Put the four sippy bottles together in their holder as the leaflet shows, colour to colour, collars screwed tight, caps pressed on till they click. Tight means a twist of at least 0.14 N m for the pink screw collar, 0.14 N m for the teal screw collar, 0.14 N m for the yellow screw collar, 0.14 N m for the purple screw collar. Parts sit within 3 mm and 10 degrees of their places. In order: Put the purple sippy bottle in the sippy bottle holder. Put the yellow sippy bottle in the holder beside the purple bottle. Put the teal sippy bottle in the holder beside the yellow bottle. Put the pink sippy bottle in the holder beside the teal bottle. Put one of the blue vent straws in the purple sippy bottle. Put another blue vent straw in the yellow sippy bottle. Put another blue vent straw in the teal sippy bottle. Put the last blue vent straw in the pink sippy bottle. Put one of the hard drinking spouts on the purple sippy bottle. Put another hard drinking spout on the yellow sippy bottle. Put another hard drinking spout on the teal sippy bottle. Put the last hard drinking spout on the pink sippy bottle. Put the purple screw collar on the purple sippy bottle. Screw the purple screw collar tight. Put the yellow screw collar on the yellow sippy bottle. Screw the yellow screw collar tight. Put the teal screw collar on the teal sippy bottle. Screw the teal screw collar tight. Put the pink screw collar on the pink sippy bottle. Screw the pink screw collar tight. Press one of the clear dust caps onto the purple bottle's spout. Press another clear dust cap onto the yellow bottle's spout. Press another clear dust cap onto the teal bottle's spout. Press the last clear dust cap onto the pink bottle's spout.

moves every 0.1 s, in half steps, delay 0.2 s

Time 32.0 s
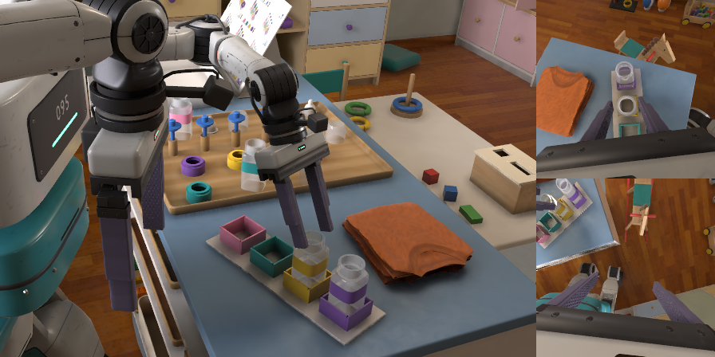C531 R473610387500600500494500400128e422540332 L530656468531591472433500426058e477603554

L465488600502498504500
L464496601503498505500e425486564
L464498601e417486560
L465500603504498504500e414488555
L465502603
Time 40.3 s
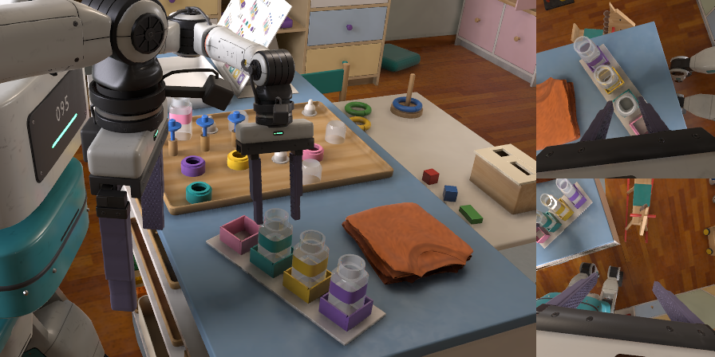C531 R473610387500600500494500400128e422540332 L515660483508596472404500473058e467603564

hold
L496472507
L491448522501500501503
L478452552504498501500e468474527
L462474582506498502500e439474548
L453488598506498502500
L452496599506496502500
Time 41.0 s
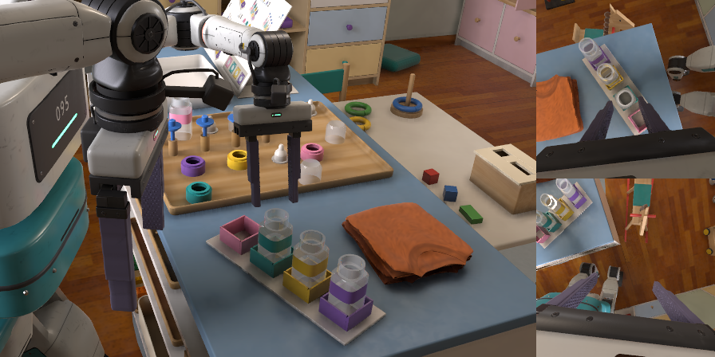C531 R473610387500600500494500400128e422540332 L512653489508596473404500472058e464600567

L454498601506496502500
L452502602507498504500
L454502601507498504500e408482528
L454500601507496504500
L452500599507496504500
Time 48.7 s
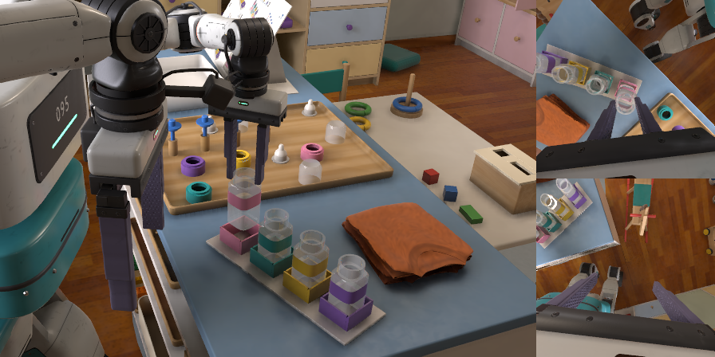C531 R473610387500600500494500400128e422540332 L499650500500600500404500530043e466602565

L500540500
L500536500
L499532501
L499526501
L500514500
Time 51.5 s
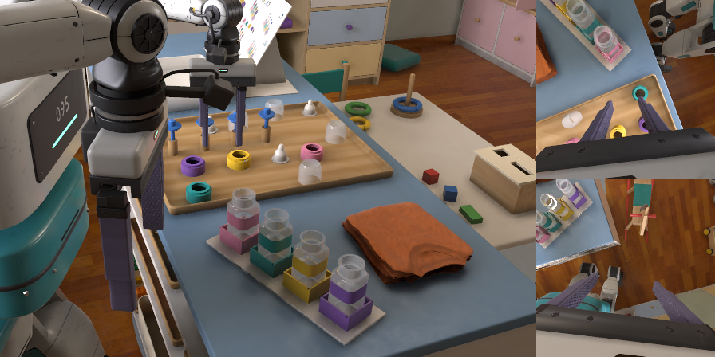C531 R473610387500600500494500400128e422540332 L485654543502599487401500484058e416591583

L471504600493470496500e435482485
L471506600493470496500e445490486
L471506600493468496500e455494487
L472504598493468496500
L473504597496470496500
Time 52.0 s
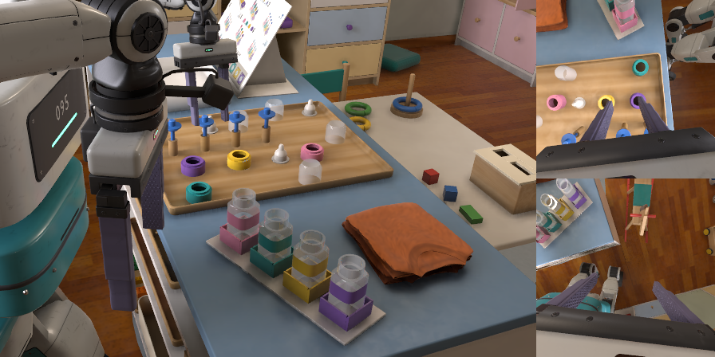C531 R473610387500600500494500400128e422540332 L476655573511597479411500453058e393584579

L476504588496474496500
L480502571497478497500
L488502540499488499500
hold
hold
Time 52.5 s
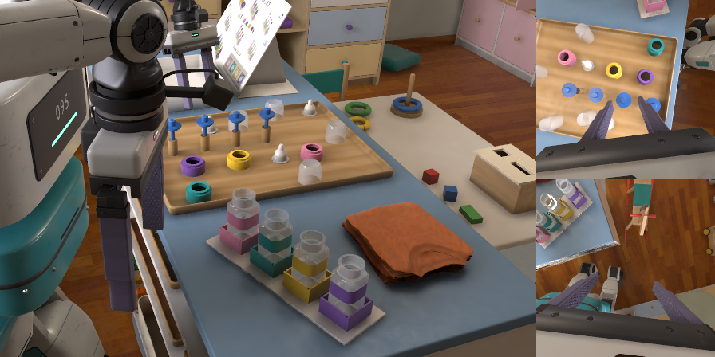C531 R473610387500600500494500400128e422540332 L470656595519596478426500433058e390583578

hold
L515516484500500500474
L527532470
L521540476
L507538493
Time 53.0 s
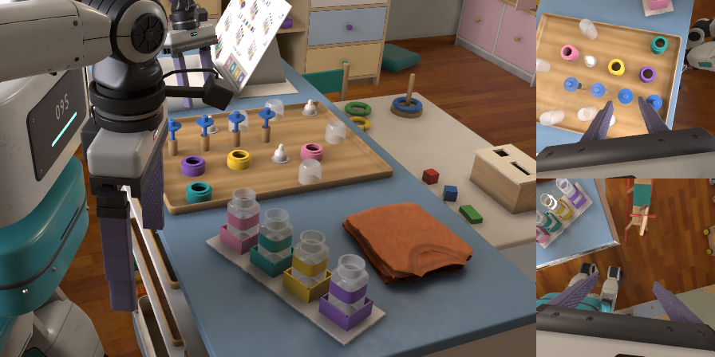C531 R472610387500600500494500400128e422540332 L471657594520596478426500433058e390583578

L499524499
hold
hold
L500500500501500499468
hold
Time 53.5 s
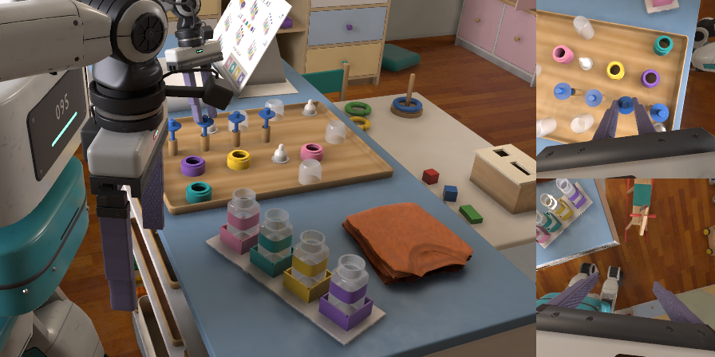C531 R473610387500600500494500400128e422540332 L473665591519596478426499433032e392584579

hold
hold
hold
hold
hold
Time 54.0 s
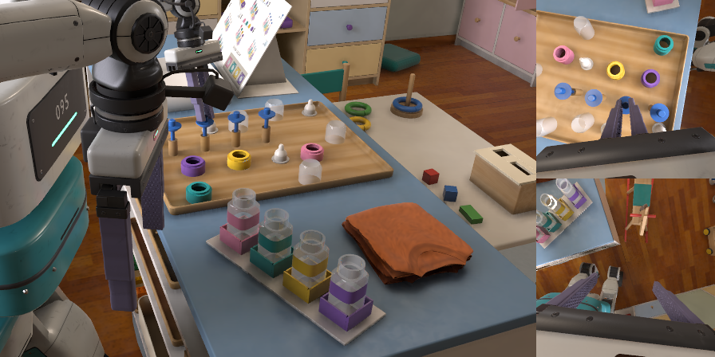C531 R473610387500600500494500400128e422540332 L473665591520596478426500433014e392584579

hold
L500466500e496504499
L500432500
L500408500
L503398497499500501500
L510398480
L520408459e514498505
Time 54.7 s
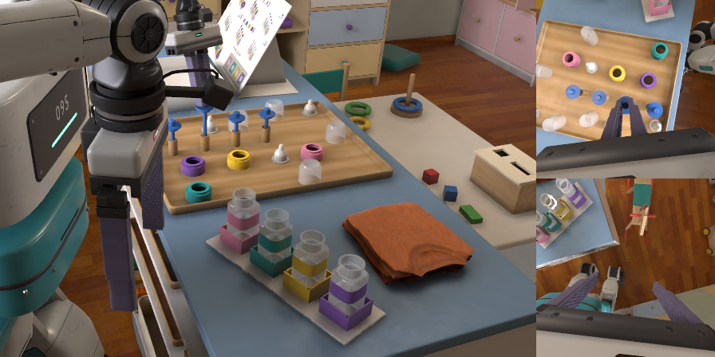C531 R473610387500600500494500400128e422540332 L474649591520596479426501433014e390582578

L533434433e520502507
L543460412e526506510
L547484402500498500500
L549496399
L549500399
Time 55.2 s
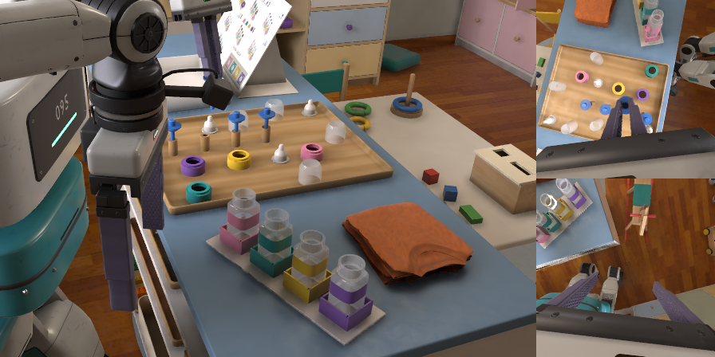C531 R473610387500600500494500400128e422540332 L480631578519596479426500433014e395582579

L549500399497500500500
L549500399
L548500398
L546500399499498499500
L548500401
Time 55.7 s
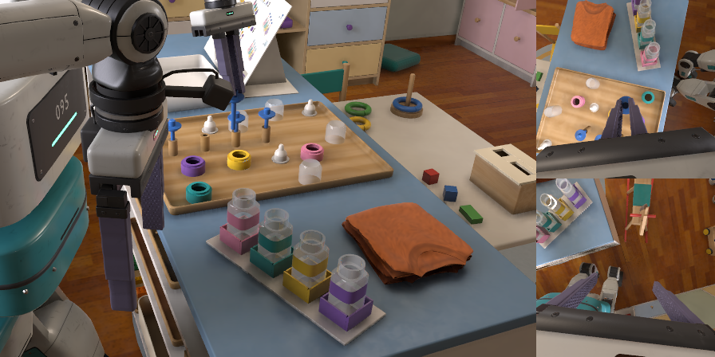C531 R473610387500600500494500400128e422540332 L493631551519596479427500432014e410586583

L549500402
L549500399
L549500399e613532463
L548500401500498500500
L548500401
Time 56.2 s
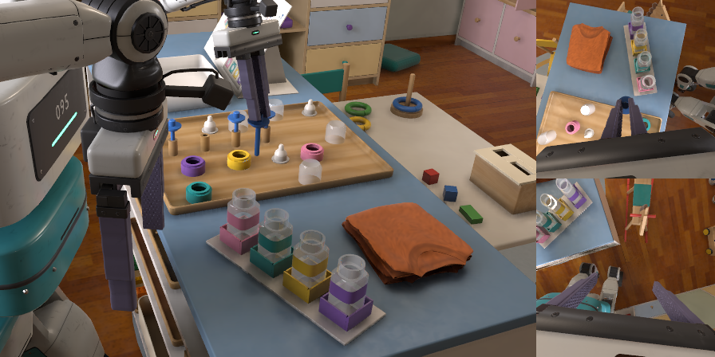C531 R473610387500600500494500400128e422540332 L508631520520596479427500431014e446599577

L548500401
L548500401
L549500399499498499500
L546502399
L548502401
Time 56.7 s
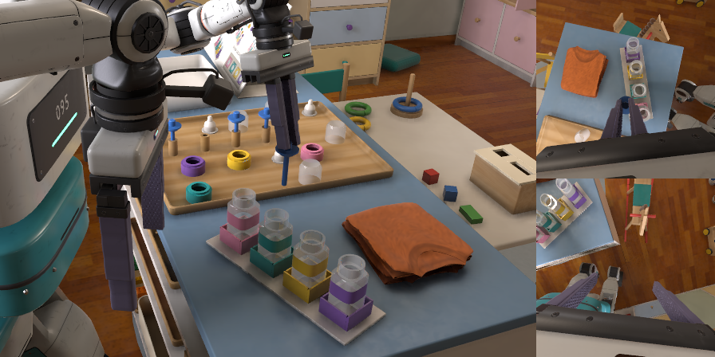C531 R473610387500600500494500400128e422540332 L521631493519596479428499431014e473603559

L548504401
L547510402
L542512414498498496500
L534512431
L520508462
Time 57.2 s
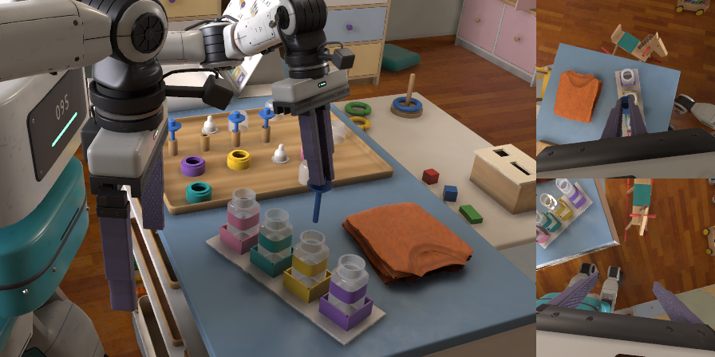C531 R473610387500600500494500400128e422540332 L534633466519596480429499430014e488601536

hold
hold
hold
hold
hold
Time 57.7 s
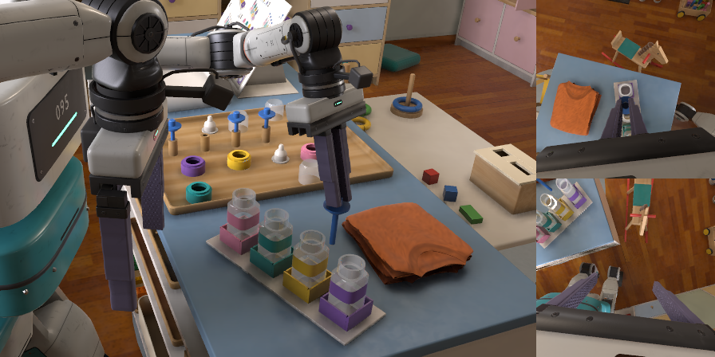C531 R473610387500600500494500400128e422540332 L537634459521595479429500429014e489601533

hold
L519500482
L537504464
L540518461
L532532470
L516548485
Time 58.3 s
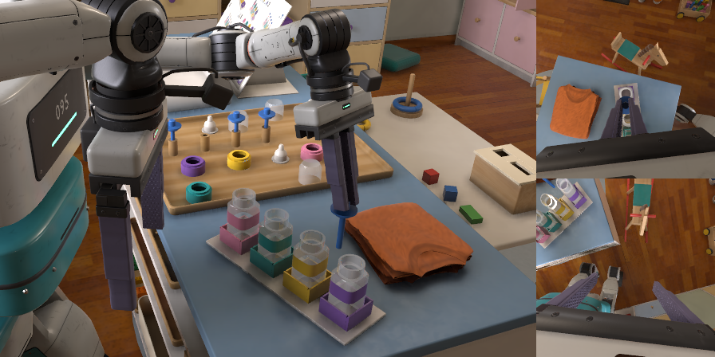C531 R473610387500600500494500400128e422540332 L541634456520596479429500430014e491600528

L504562496
L500566500
L500564500
L500550500
L500534500
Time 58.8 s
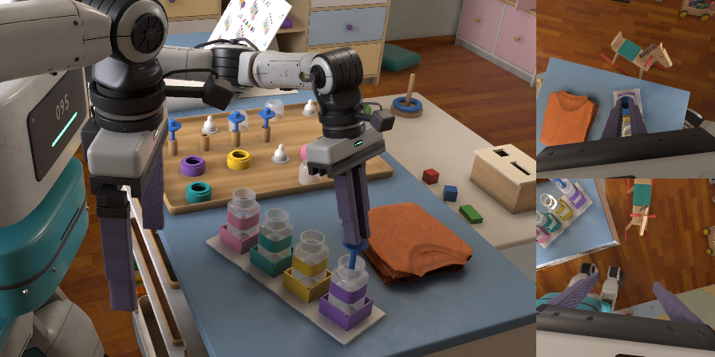C531 R473610387500600500494500400128e422540332 L545650452521595479429500430014e491608525

L500516500
hold
L500500500
hold
L500500500500500500515
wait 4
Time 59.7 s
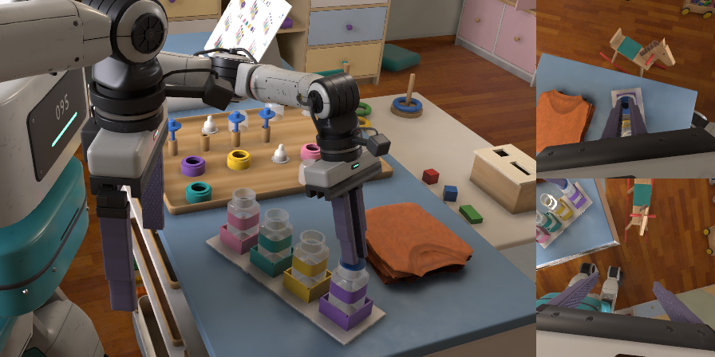C531 R473610387500600500494500400128e422540332 L545656451521595479429500430014e490610526

hold
hold
hold
L496474507
L491452522501500501528
L479456554
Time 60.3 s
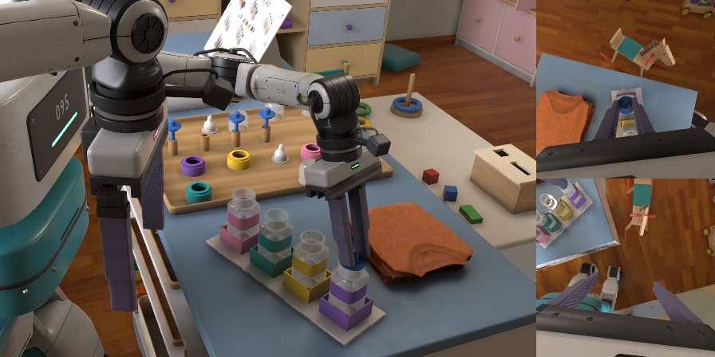C531 R473610387500600500494500400128e422540332 L545655452521596479429500430029e490610526

L468478584501498501500
L463496599
L462504600502498504500
L461506602502498504500
L461508602502498504500
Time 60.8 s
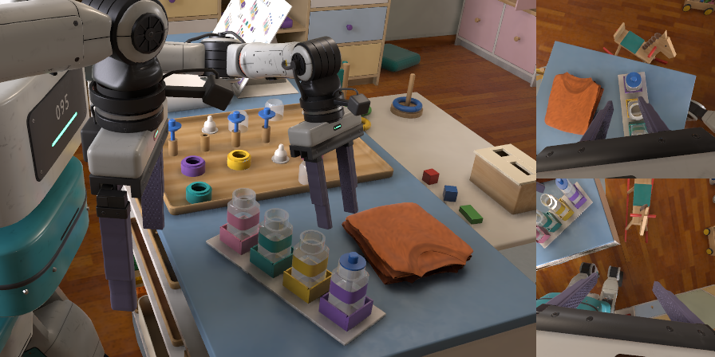C531 R473610387500600500494500400128e422540332 L538648470521596480430500429057e485608540

L461508602503498503500
L462508600503498503500
L462508600503498503500
L462508600502498504500
L462508600502498504500
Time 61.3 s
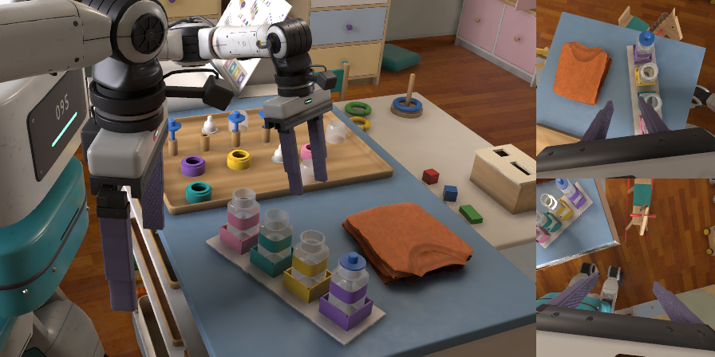C531 R473610387500600500494500400128e422540332 L528650498520596482431500427057e469608562

L462506600503498503500
L462506600503498503500
L462506600503496503500
L462506600
L462506600502498504500
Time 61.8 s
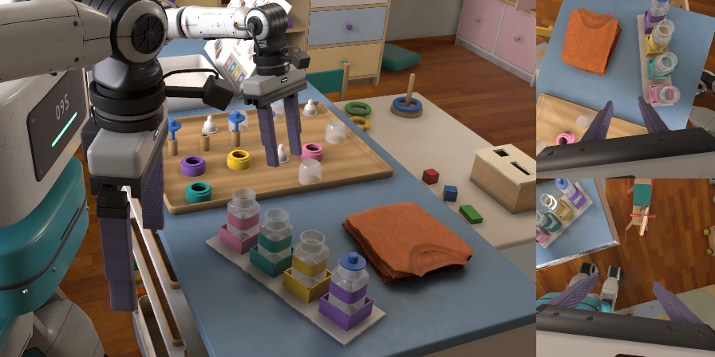C531 R473610387500600500494500400128e422540332 L517651525518597484433500426057e447603577

L462506600
L462508600501498501500
L461508599503496503500
L462506600
L462506600503498503500
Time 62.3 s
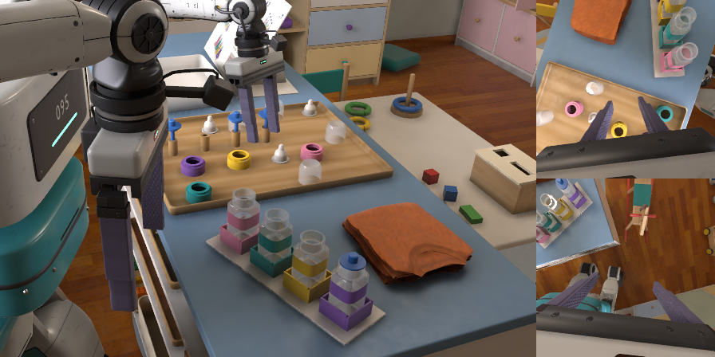C531 R473610387500600500494500400128e422540332 L507653553517598486435500424057e425594583

L462506600
L461508599501498501500e464486498
L462506600503496503500e473490497
L463506599
L462506597503498503500
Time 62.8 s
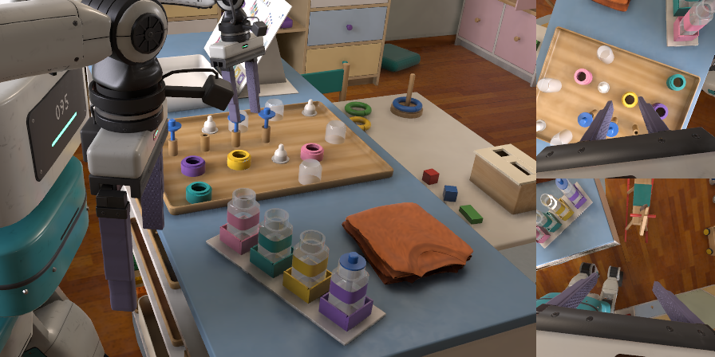C531 R473610387500600500494500400128e422540332 L495655582515598488436500423057e411585583

L468506587
L474506568501498501500
L484504539
L494500513
hold
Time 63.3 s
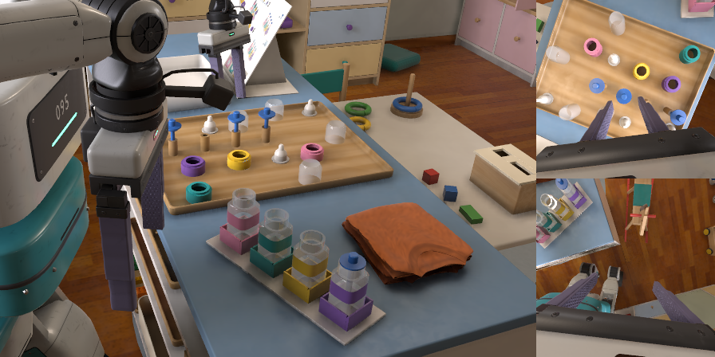C531 R473610387500600500494500400128e422540332 L488657602514598488438500422057e409584582

hold
L516516488501500501475
L531532477
L524542482500500500500
L508538494
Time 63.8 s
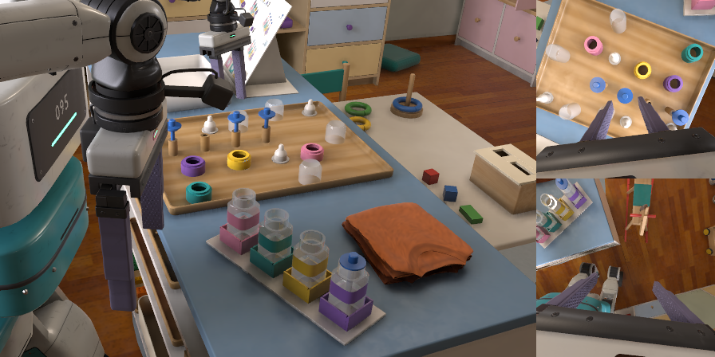C531 R472610387500600500494500400128e422540332 L490659601513599489437500422057e410584582

L501522499
L500508500
hold
L500500500500500500468
hold
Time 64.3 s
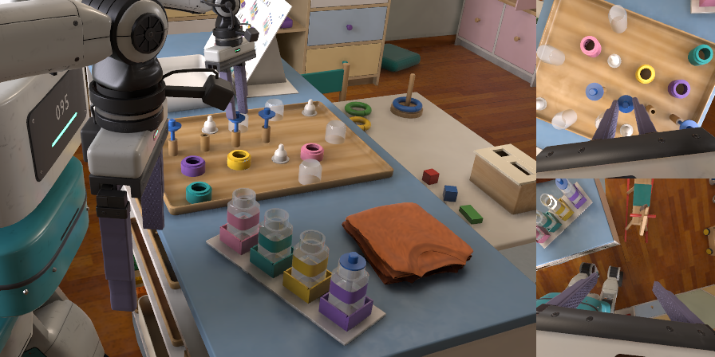C531 R473610387500600500494500400128e422540332 L492665599514598489438500422032e413586583

hold
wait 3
L500468500
L500436500
L500412500
L501402496
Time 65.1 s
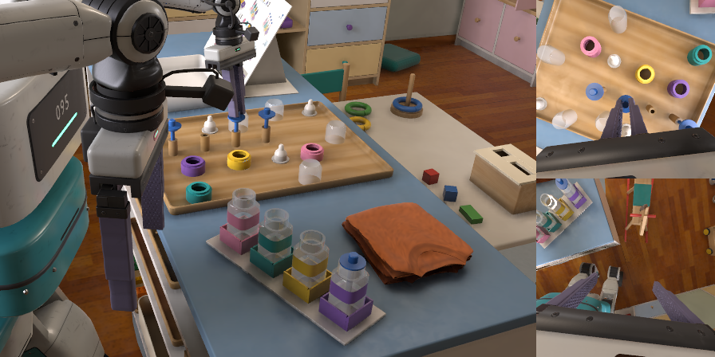C531 R473610387500600500494500400128e422540332 L492663599514598489438500422014e412586583

L503400484e509510502
L508408464
L516430437
L520456414
L524478401
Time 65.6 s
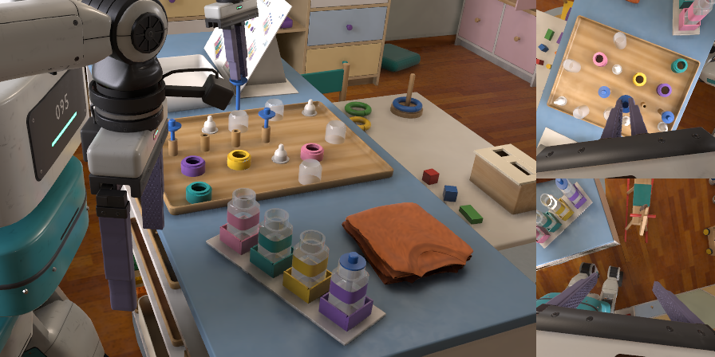C531 R473610387500600500494500400128e422539332 L493637596514598489438500422014e412586583

L525494396499502501500
L525500394
L526500395499502499500
L525500396
L525500396497502500500
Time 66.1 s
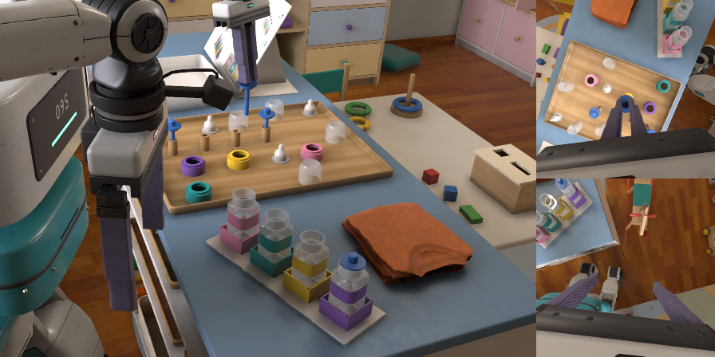C531 R473610387500600500494500400128e422539332 L499631569513599490437500422014e420589583

L525502396
L525500396
L525500396
L525500396e585522468
L523502395500502500500e577504467
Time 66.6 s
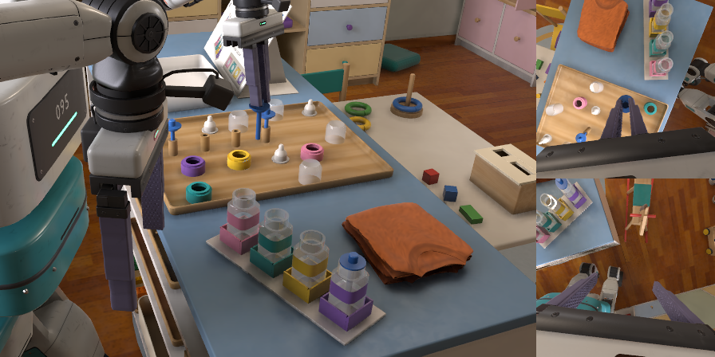C531 R473610387500600500494500400128e422539332 L506631541513599489436500423014e437598580

L525500396e576490463
L525498396499502499500e570484460
L525500396e570482455
Re501498499 L525502396e565476451
L524504398e565480445
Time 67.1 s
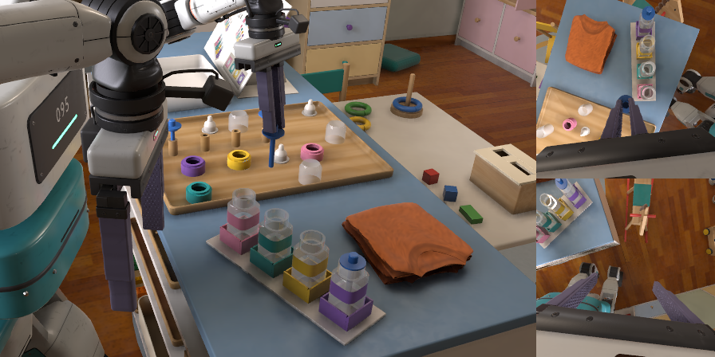C531 R473610387500600500494500400128e422540332 L513631513513599490436501423014e460599570

L525504396499502499500e564490437
L522510399
L520510411
L517510430
L510508461
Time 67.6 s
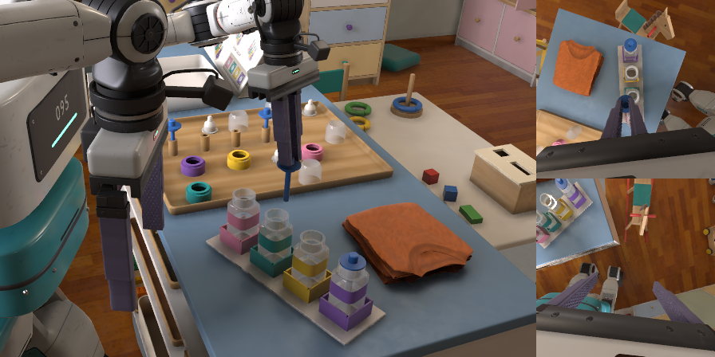C531 R473610387500600500494500400128e422540332 L519633485513599489435500424014e478595553

hold
L500500500
hold
hold
hold
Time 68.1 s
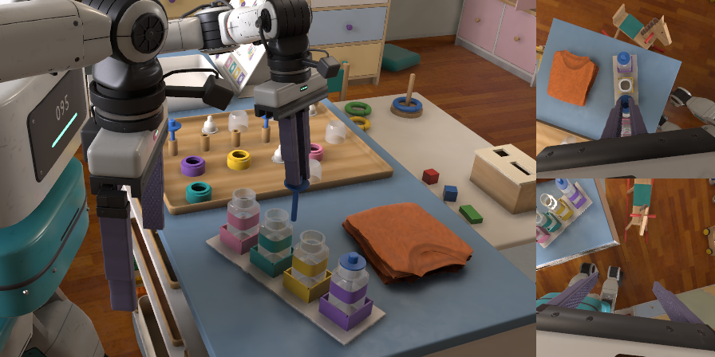C531 R473610387500600500494500400128e422540332 L522634475513598489435500424014e483595546

hold
L520500483
L539504465
L540518464
L532532473
L518550486
